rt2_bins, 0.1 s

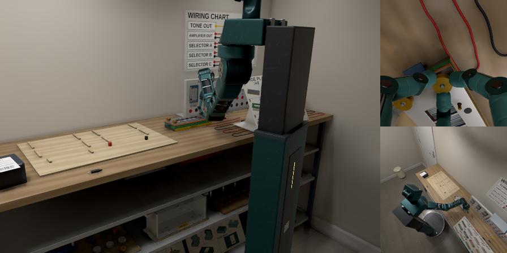R 450 -397 55, 0 0 -100, -25 97 0, 18, tips 0 -19 151, 14 8 150, -14 8 151. Base. Camera -476 1026 503, 57 -77 -29, -80 -60 2

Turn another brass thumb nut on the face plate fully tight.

0 128 128 128 128 128 108 249 128 129 127 127 127 127 128 128 128 128 128 128
